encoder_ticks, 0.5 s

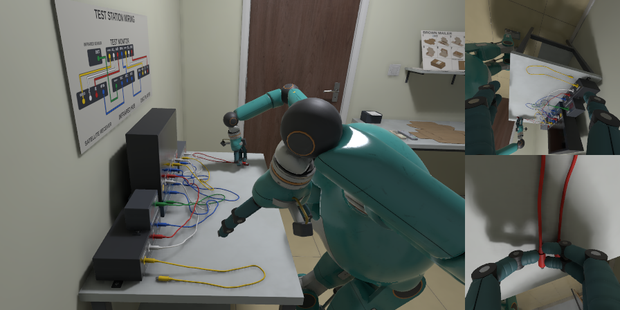R joints 118 109 -111 108 101 -82 127, 355 -496 20, -26 -6 -96, -29 -95 14, 4, tips 0 -13 129, 12 7 129, -12 10 131. L joints 143 123 -83 109 -48 102 44, 350 386 299, 12 -41 -90, 96 26 1, 126, tips 0 75 145, 12 -74 147, -12 -74 147. Torso joints 382. Base. Camera 418 820 613, -1 -92 -38, -100 0 4
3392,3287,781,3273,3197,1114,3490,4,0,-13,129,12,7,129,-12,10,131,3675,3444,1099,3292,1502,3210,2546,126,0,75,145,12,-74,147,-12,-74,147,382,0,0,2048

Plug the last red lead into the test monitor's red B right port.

3394,3289,785,3272,3198,1106,3489,0,0,-5,124,12,1,127,-12,1,127,3674,3444,1099,3292,1501,3210,2546,126,0,75,145,12,-74,147,-12,-74,147,382,0,0,2048
